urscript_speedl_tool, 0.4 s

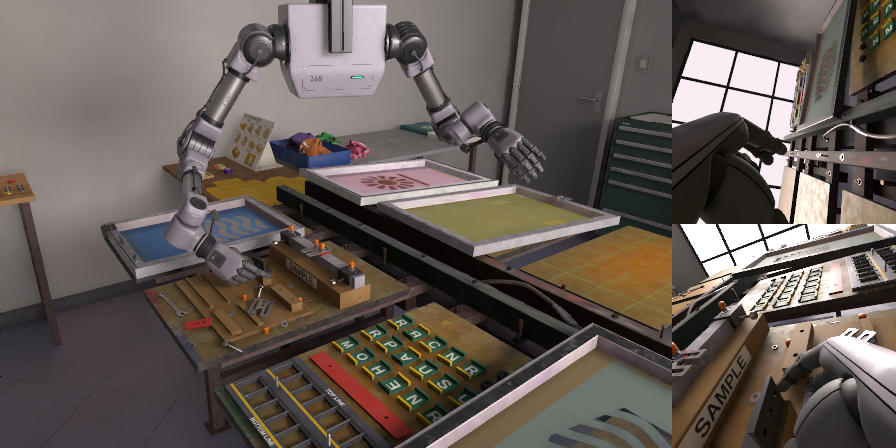R -210 625 1255, 62 61 48, 54 11 -83, 46, tips 15 5 124, 24 88 126, 5 43 74, -11 40 66, -27 38 59. L 492 386 1327, 62 74 -28, 12 26 96, 96, tips 15 12 123, 26 -105 124, 5 -106 125, -16 -106 122, -40 -102 103. Base. Camera 668, 0 36 93, 100 0 0

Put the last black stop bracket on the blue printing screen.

speedl(in_tool([0.000, 0.000, 0.000, 0.00, 0.00, 0.00]), a=5) # right
rq_move(154) # right
set_thumb([0.000, 0.011, 0.002]) # right
set_index([0.000, -0.009, 0.000]) # right
set_middle([0.000, 0.000, 0.000]) # right
set_ring([0.000, 0.000, 0.000]) # right
set_little([0.000, 0.000, 0.000]) # right
speedl(in_tool([0.000, 0.000, 0.000, 0.00, 0.00, 0.00]), a=5) # left
rq_move(0) # left
set_thumb([0.000, 0.000, 0.000]) # left
set_index([0.000, 0.000, 0.000]) # left
set_middle([0.000, 0.000, 0.000]) # left
set_ring([0.000, 0.000, 0.000]) # left
set_little([0.000, 0.000, 0.000]) # left
set_base([0.000, 0.000, 0.000])
